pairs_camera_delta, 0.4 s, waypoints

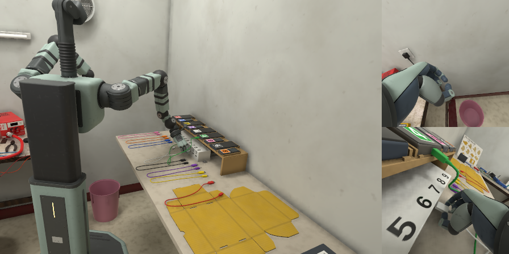R -25 154 1452, 26 89 38, 39 26 -88, 2, tips 10 30 88, 15 50 92, 5 37 53, -8 36 47. L -642 -174 1679, 25 71 66, 78 26 -57, 1, tips 15 -30 90, 15 -49 91, 6 -36 62, -8 -34 55. Base. Camera 647, 8 -94 -33

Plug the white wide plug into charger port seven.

R: position x=+7 y=-3 z=+8 rotation rx=+0.2 ry=-0.4 rz=-0.4 grip=-2 thumb thumb_x=+8 thumb_y=+23 thumb_z=-14 index index_x=+6 index_y=-25 index_z=-20 middle middle_x=+0 middle_y=+0 middle_z=+0 ring ring_x=+0 ring_y=+0 ring_z=+0 | L: position x=+1 y=+0 z=+1 rotation rx=-0.1 ry=+0.0 rz=+0.1 grip=-1 thumb thumb_x=+0 thumb_y=+0 thumb_z=+0 index index_x=+0 index_y=+0 index_z=+0 middle middle_x=+0 middle_y=+0 middle_z=+0 ring ring_x=+0 ring_y=+0 ring_z=+0 | base forward=+0 left=+0 turn_left=+0.0
